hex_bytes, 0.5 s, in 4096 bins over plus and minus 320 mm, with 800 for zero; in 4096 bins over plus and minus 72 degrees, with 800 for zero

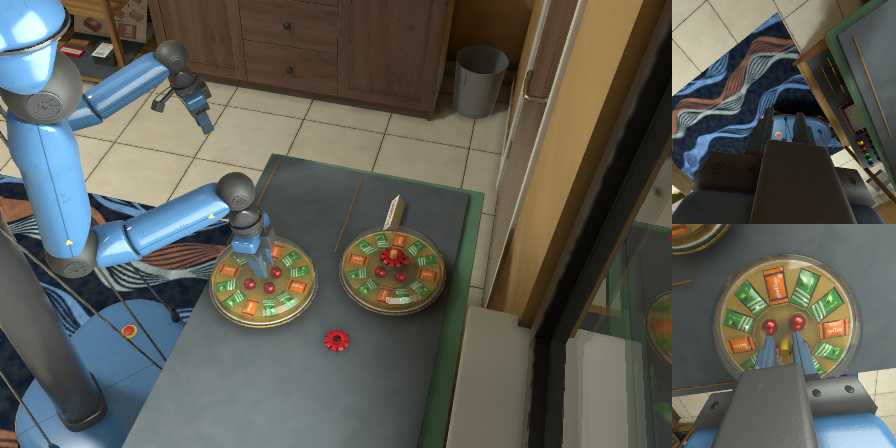R -152 1113 878, 17 98 -5, -27 0 -96, 25. L -338 1090 1332, 19 98 9, 51 -2 -86, 30. Base. Camera 1211, 0 74 67, 100 0 0

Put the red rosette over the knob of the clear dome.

8F885D77F8158157AC662800800800800800800ADA800800800
